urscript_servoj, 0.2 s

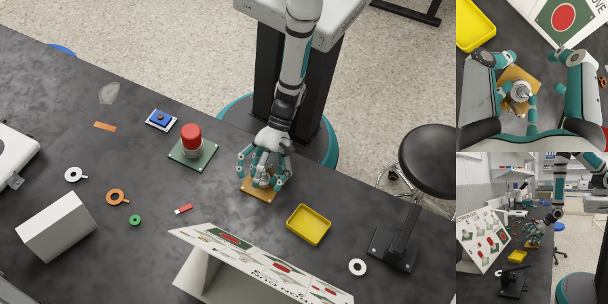R joints -37 49 132 25 -46 108, 498 238 70, 70 15 -69, 0 -98 -21, 88, tips 0 -54 146, 51 -17 147, 32 44 146, -27 39 148, -43 -16 148. Torso joints 728. Base. Camera 1033 536 1153, -43 -33 -84, -60 80 -1
servoj([-0.6511, 0.8473, 2.2996, 0.4346, -0.8097, 1.8785])
rq_move(114)
set_thumb([0.000, -0.054, 0.146])
set_index([0.051, -0.017, 0.147])
set_middle([0.032, 0.044, 0.146])
set_ring([-0.027, 0.039, 0.148])
set_little([-0.043, -0.016, 0.148])
set_torso([0.728])
set_base([0.000, 0.000, 0.0000])

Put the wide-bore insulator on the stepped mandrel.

servoj([-0.6510, 0.8480, 2.2985, 0.4350, -0.8095, 1.8778])
rq_move(115)
set_thumb([0.000, -0.054, 0.147])
set_index([0.052, -0.016, 0.147])
set_middle([0.031, 0.044, 0.146])
set_ring([-0.027, 0.037, 0.148])
set_little([-0.042, -0.014, 0.148])
set_base([0.000, 0.000, -0.0001])
